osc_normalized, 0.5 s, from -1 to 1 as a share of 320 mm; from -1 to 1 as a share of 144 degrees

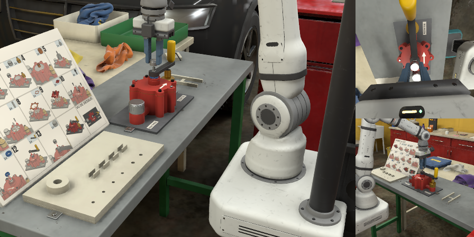R 461 -120 144, 0 0 -100, -100 0 0, 23. Camera -94 989 558, 35 -83 -44, -92 -40 1

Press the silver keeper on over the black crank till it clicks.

[0.000, 0.001, -0.027, 0.000, 0.000, 0.000, 1.00]
